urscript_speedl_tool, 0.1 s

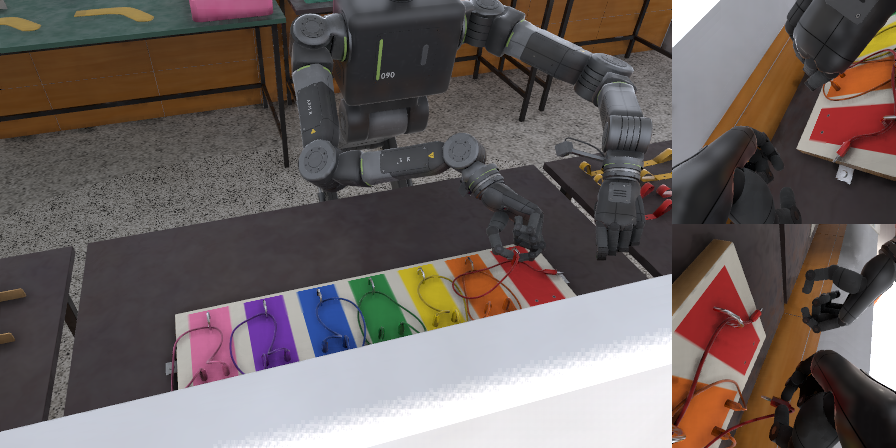R 309 645 650, -15 50 -85, 99 0 -17, 0, tips 18 35 106, 19 56 108, 7 45 65, -10 42 58, -21 40 53. L 479 668 691, 6 97 -22, 40 18 90, 11, tips 17 -28 106, 18 -65 107, 6 -44 74, -10 -40 66, -21 -40 59. Base. Camera 748, -1 65 76, 100 1 0

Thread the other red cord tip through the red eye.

speedl(in_tool([0.033, 0.125, 0.072, 0.00, 0.00, 0.00]), a=5) # right
rq_move(255) # right
set_thumb([0.000, 0.000, 0.000]) # right
set_index([0.000, 0.000, 0.000]) # right
set_middle([0.000, 0.000, 0.000]) # right
set_ring([0.000, 0.000, 0.000]) # right
set_little([0.000, 0.000, 0.000]) # right
speedl(in_tool([-0.061, 0.027, 0.012, 0.15, -0.40, 0.52]), a=5) # left
rq_move(224) # left
set_thumb([0.000, 0.000, 0.000]) # left
set_index([0.000, -0.009, 0.001]) # left
set_middle([0.000, 0.000, 0.000]) # left
set_ring([0.000, 0.000, 0.000]) # left
set_little([0.000, 0.000, 0.000]) # left
set_base([0.000, 0.000, 0.00])
